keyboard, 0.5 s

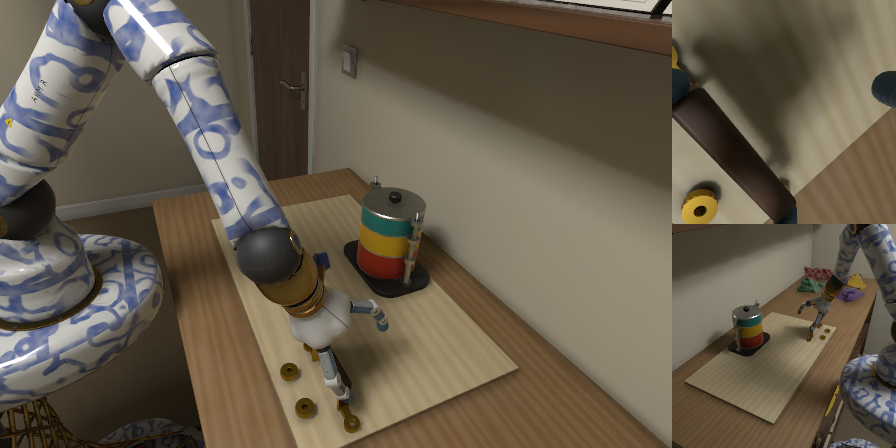R 43 510 428, 42 88 21, 77 -23 -60, 120, tips 0 -69 146, 57 33 147, -60 36 146. Base. Camera 589, 3 54 84, 100 -5 0

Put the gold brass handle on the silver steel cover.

> r13 x21 thumb 0 4 1 index -10 -6 1 middle 11 -7 1
